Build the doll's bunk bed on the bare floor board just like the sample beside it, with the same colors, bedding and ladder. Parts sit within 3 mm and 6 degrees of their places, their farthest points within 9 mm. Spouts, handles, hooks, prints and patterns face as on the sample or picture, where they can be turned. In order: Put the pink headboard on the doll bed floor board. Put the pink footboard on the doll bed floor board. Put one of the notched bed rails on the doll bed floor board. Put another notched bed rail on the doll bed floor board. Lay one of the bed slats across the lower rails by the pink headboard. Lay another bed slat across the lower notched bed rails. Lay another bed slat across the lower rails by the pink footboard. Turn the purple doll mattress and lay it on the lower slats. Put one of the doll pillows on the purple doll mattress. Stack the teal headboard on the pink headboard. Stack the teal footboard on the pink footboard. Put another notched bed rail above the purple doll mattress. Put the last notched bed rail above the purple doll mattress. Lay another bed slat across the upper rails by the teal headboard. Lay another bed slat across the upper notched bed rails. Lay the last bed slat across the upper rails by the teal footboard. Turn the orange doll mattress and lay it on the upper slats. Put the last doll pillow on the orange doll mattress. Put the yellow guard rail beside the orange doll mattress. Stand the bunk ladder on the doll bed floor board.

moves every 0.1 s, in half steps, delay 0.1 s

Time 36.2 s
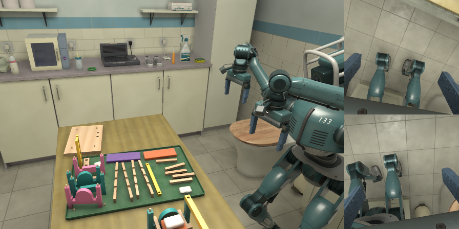C527 R577610516501600499451501587110e603571586 L583611427500600499451501587110e653571405

hold
R500496500 L500496500
R500486500e500488500 L500486500e500488500
R500474500e500474500 L500474500e500472500
R500464500e500462500 L500464500e500462500
R500456500e502458500 L500456500e500458500
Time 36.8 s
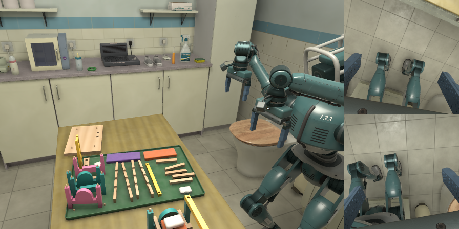C527 R577604516501600499451501587110e603566586 L583604427500600499451501587110e653565405

R500450500e501456498 L500450500e499458502
R500454500e501458498 L500454500e500458502
R500460500e500460500 L500460500e500460500
R500460500e500460500 L500460500e500460500
R500460500e500460500 L500460500e500460500
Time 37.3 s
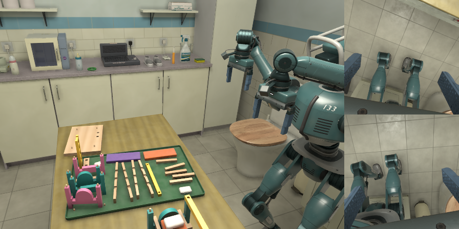C527 R577591516501600499451501587110e603554585 L583592427500600499451501587110e653554405

R500460500e500460500 L500460500e500460500
R500460500e500460500 L500462500e500460500
R500462500e500460500 L500462500e500460500
R500462500e500462500 L500462500e500460498
R500462500e498462500 L500462500e500462498
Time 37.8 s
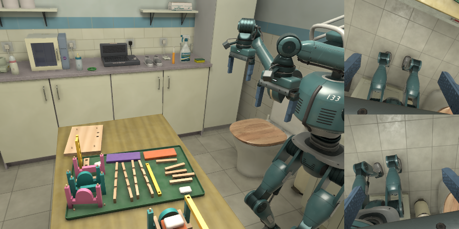C527 R577581516501600499451501587110e603543585 L583582427500600499451501587110e653543405

R500462500e500460500 L500460500e500460500
R500462500e500460500 L500460500e500460500
R500464500e500460500 L500464500e500460498
R500472500e497464503 L500472500e501462496
R500484500e497478503 L500484498e501476496
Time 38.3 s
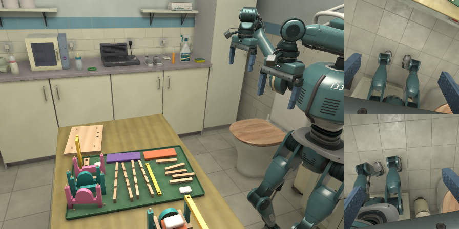C527 R577571516501600499451501587110e603532585 L583572428500600499451501587110e653532405

hold
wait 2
L500498502
hold
B500499501
B501497505
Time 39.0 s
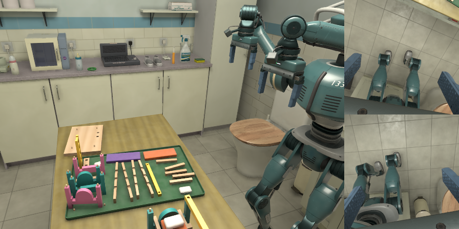C527 R577571516501600499451501587110e602531586 L583571427500600499451501587110e653531405

B501494511
B502491517
B503487523
B504483529
B504480534
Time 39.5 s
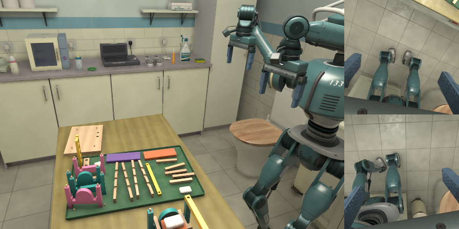C527 R573571514501600499446501584110e592531584 L584571425500600499446501584110e656531407

B505478539
B506476544
B507473549
B507470552
B508469556
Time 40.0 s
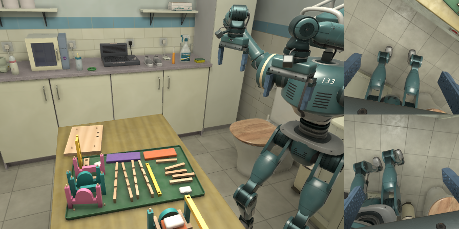C527 R560571504501600500431501572110e568531578 L588571420500600500431501573110e662531415

B508467559
B509465562
B509464564
B509464565
B510463566
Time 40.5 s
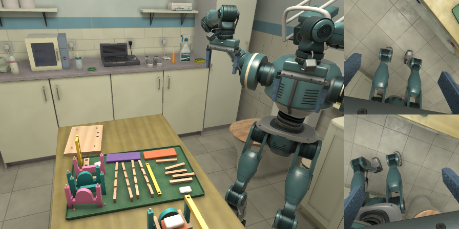C527 R548571491501600500417501556110e537531563 L594571415500600500417501556110e668531427

B510463567
B510462568
B510463566
B510463565
B509464564
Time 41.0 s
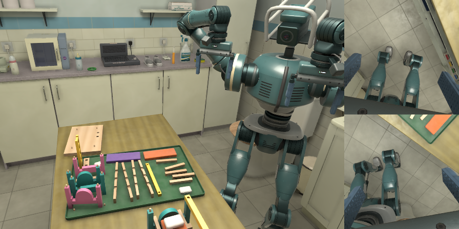C527 R539571472501600500405501532110e510531538 L603571410500600500406501533110e670531441

B508466562
B508468559
B508469555
B507471552
B507473548
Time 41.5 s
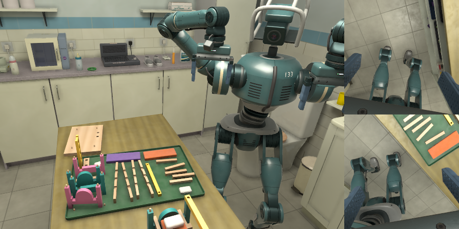C527 R535571454501600500400501510110e492531512 L611571408500600500401501510110e670531453

B506476543
B505478538
B504482533
B503485527
B503488522
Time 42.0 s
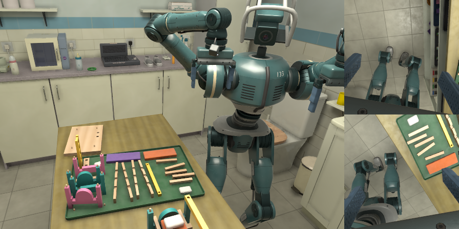C527 R534571441501600500400501495110e483531494 L617571407501600500400501495110e668531461

B502491516
B501494510
B500497504
hold
hold
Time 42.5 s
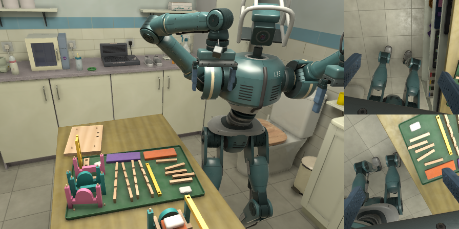C527 R534571438501600500400501490110e481531490 L618571408501600500400501491110e667531462

hold
hold
hold
R495498497500502500500
R488496495498506499500
R479492491495510497500
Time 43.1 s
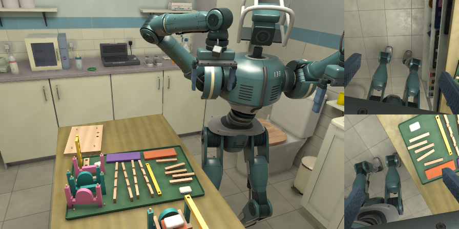C527 R533570437501600500400501492110e481532490 L618571408501600500400501491110e667531462

R468488487493514496500e490506519
R459486483491518496500e488506526
R450484482490520494500e484512527
R439482480490524492500e480518528
R427482481488528493500e477524531
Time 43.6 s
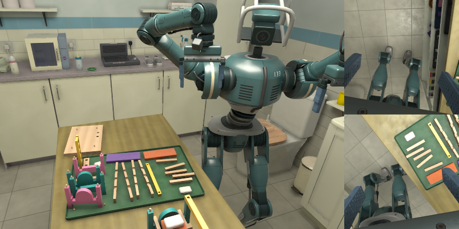C527 R521566432506599490401507510110e476535497 L618571408501600500400501491110e667531462

R419484483487532491500e475528533
R412488485487534489500e474532535
R402494487489536488500e473536533
R395502491489538488500e473542531
R391510492490538486500e474548527
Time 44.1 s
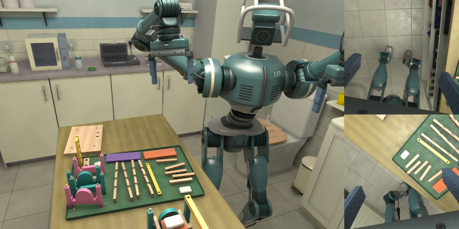C527 R495563428512596476411521541110e469545506 L618571408501600500400501491110e668531462

R390520496492538485500e475552523
R390532498496538484500e475554516
R392542498498538484500e476560512
R400554496500536484500e480558503
R410564494502534485500e483560496
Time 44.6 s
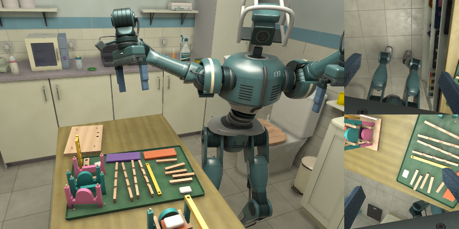C527 R465573427517593467435536567110e462561509 L618571408501600500400501491110e667531462

R419572489507532486500e484560487
R428578485509530485500e488554478
R439582480509528487500e491552471
R451582477512524491500e493550465
R462574472515520494500e498540457
